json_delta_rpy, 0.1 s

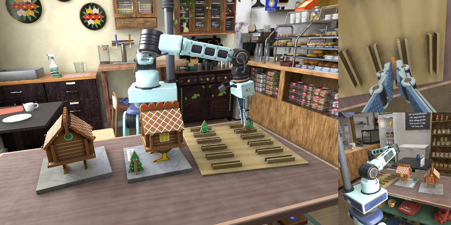R 373 450 75, -3 18 -98, -98 -20 -1, 7. Base. Camera 1284 114 427, -95 0 -31, 1 100 -4

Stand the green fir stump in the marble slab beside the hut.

{"arm": {"position": {"x": -0.1, "y": -6.2, "z": 15.5}, "grip": 0.03}}
